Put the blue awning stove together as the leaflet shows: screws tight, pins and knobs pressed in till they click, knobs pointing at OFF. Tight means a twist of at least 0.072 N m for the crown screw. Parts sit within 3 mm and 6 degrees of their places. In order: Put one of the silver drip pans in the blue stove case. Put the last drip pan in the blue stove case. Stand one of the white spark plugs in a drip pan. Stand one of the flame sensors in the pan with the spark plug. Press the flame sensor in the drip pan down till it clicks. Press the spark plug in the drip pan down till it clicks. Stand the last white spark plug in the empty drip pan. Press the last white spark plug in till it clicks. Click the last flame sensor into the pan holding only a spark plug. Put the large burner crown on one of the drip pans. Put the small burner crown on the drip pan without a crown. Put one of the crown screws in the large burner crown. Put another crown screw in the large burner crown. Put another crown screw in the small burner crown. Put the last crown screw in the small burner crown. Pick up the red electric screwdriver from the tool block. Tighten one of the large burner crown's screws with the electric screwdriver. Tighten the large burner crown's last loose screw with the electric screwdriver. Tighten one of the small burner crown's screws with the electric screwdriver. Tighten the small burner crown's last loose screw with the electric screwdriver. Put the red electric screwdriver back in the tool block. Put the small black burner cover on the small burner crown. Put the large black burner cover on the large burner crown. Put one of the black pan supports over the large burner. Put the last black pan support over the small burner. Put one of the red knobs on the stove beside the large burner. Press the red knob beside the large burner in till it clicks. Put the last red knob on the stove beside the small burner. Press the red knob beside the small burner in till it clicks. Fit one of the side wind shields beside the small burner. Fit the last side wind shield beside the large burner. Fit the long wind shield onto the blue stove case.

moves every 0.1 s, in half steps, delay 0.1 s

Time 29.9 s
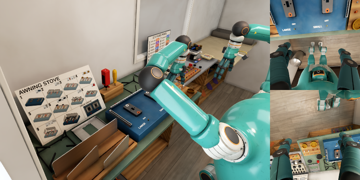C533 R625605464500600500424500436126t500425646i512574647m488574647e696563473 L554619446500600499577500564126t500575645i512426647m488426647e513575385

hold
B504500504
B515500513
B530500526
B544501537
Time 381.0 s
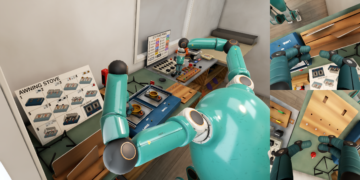C533 R583654544500600500483500401016t500483629i512516630m488516630e655589522 L483629392500600500409500458020t500519629i512482631m488482631e490599323

R524590530
R522574524500502500500
R516554518
R508528510502500500500
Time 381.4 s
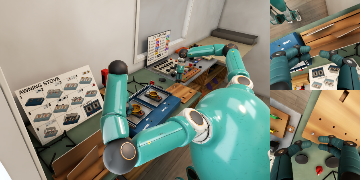C533 R588674550500600500482500402016t500483629i512516630m488516630e656595524 L483629392500600500409500458020t500519629i512482631m488482631e490599323

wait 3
R500500500
hold
hold
R500508498
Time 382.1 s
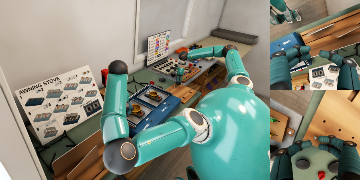C533 R589677551500600500482500402016t500483629i512516630m488516630e656596524 L483629392500600500409500458020t500519629i512482631m488482631e490599323

R500518498
R498522498
R498520498
R500512498
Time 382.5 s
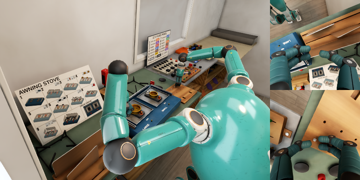C533 R588681551500600500482500402016t500483629i512516630m488516630e655597524 L483629392500600500409500458020t500519629i512482631m488482631e490599323

hold
hold
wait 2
Rt500505500i500496500m500495500
hold
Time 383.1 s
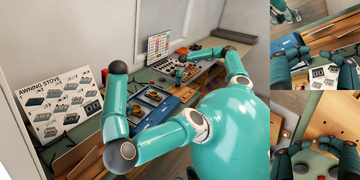C533 R588682551500600500482500402015t500483629i512516630m488516630e655598525 L483629392500600500409500458020t500519629i512482631m488482631e490599323

Ri500496500m500495500
Rt500503500i500495500m500495500
Rt500503500m500495500
Rt500503500i500496500m500495500
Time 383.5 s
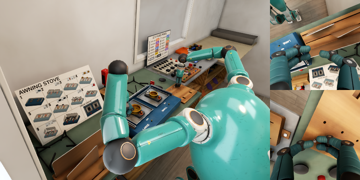C533 R588682551500600500482500402005t500488629i512510630m488510631e655598525 L483629392500600500409500458020t500519629i512482631m488482631e490599323

Rt500504500i500495500m500495500
Rt500500499i500499499m500500499
Ri500500499
hold
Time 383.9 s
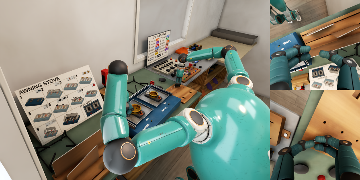C533 R588682551500600500482500402000t500490629i512509631m488506630e655598524 L483629392500600500409500458020t500519629i512482631m488482631e490599323

Rt500501500i500498500m500499500
Ri500498500
hold
R500496500
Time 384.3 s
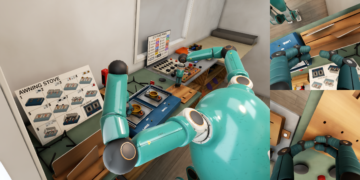C533 R588682551500600500482500402000t500490629i512509631m488506630e655598524 L483629392500600500409500458020t500519629i512482631m488482631e490599323

R500490500
R500490500
hold
R498498500
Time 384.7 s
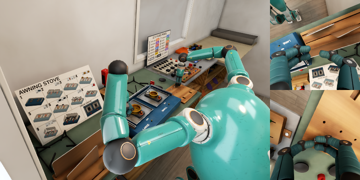C533 R589680551500600500482500402000t500490629i512509631m488505630e656597524 L483629392500600500409500458020t500519629i512482631m488482631e490599323

hold
R500500500
hold
hold
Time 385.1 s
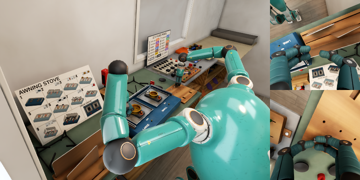C533 R588680551500600500482500402000t500490629i512509631m488505630e655597524 L483629392500600500409500458020t500519629i512482631m488482631e490599323

R500500498
R502500496
hold
hold
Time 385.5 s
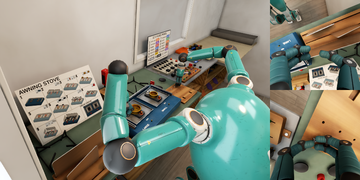C533 R589680550500600500482500402000t500490629i512509631m488505630e656597524 L483629392500600500409500458020t500519629i512482631m488482631e490599323

hold
hold
hold
R498500502
